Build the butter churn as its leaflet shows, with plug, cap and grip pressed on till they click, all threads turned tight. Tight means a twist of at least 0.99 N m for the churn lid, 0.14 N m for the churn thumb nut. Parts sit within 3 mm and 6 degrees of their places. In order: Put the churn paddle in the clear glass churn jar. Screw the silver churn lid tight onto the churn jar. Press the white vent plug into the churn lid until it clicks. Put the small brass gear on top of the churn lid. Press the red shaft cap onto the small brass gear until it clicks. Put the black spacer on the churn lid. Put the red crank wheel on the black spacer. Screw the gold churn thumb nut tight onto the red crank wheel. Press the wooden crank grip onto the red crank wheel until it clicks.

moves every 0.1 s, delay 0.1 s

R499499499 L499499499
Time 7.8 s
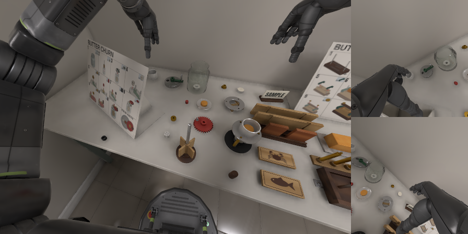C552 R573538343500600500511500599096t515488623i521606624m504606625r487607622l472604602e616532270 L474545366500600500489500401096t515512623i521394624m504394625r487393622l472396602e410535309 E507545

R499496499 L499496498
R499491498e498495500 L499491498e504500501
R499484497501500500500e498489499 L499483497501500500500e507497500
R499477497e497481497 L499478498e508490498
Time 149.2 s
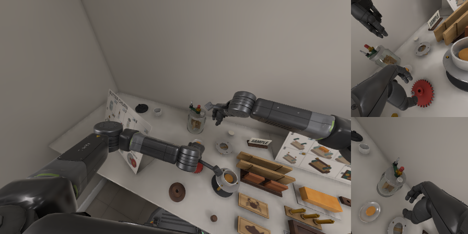C546 R549613354500600500503500600022t515528624i524565625m506566625r490540566l479539559e613561284 L523643317500600500452500412044t515483624i524424625m506424625r490460566l479461560e433592314 E507546

L499499499
L499505499
L499515499
L499523500
L499525500
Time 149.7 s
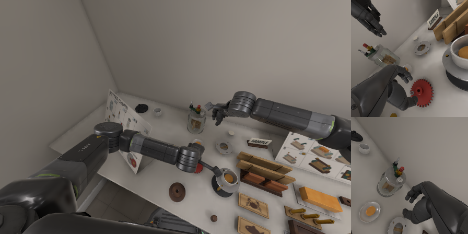C546 R549613354500600500503500600022t515528624i524565625m506566625r490540566l479539559e613561284 L523647317500600500452500412044t515483624i524424625m506424625r490460566l479461560e433594313 E507546

L499523499e500508495
L499519499
L499512499
hold
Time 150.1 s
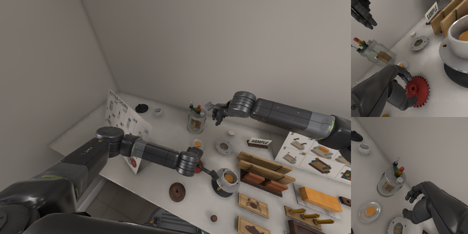C546 R549613354500600500503500600022t515528624i524565625m506566625r490540566l479539559e613561284 L523656317500600500452500412044t515483624i524424625m506424625r490460566l479461560e433598311 E507546

hold
hold
L499499500t500493500i500505500m500505500
hold
Lm500505500
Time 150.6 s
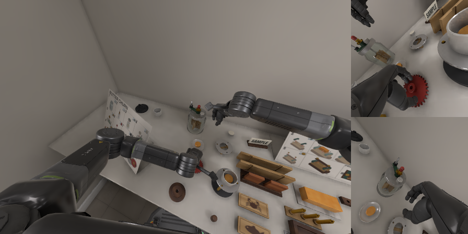C546 R549613354500600500503500600022t515528624i524565625m506566625r490540566l479539559e613561284 L523657317500600500452500412041t515482625i524425625m506425625r490460566l479461560e433598311 E507546

Lt500495500i500505500m500505500
Lt500496500m500505500
Lt500496500i500505500m500505500
Lt500495500i500505500m500505500
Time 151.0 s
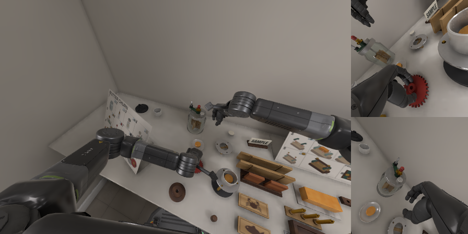C546 R549613354500600500503500600022t515528624i524565625m506566625r490540566l479539559e613561284 L523657317500600500452500412027t515474625i524432625m506432626r490460566l479461560e433598311 E507546

Lt500495500i500505500m500505500
Lt500501500i500505500m500505500
Lt500498499i500501499m500501499
Lt501489497i499504499m500504498r500500499l500500499
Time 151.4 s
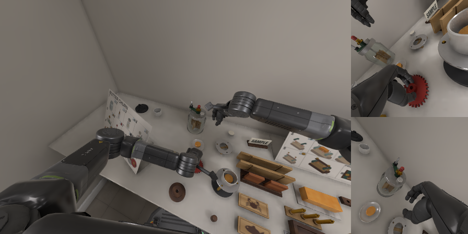C546 R549613354500600500503500600022t515528624i524565625m506566625r490540566l479539559e613561284 L523657317500600500452500412021t515473625i524436626m506438626r490460566l479461560e433598311 E507546

Lt502479494i499507498m500506497r500500497l500500497
Lt503475492i498511497m500510496
Li498512496r500500497l501500497
Li498513496m500511495r500500497l501499497
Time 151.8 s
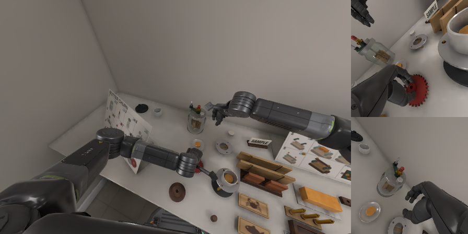C546 R549613354500600500503500600022t515528624i524565625m506566625r490540566l479539559e613561284 L523657317500600500452500412018t515469624i524435626m506438625r490460563l479461557e433598311 E507546

hold
Lr500500497l500500498
Lt501484495i498509497m499507497r500500497l500500498
Ll500500498
L499496499r499499498l500499498
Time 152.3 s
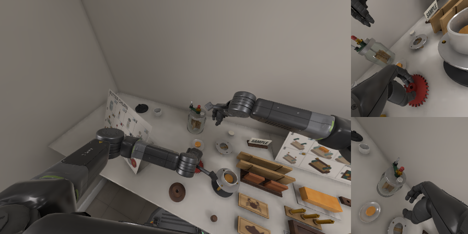C546 R549613354500600500503500600022t515528624i524565625m506566625r490540566l479539559e613561284 L523657317500600500452500412018t515470624i524436625m506438625r491460559l479460553e433598311 E507546

L499486499t502484495
L498472501
L491458505500498500500r500499499l500499499e492480511
L483449509500496500500t502483494i499510497e486474513
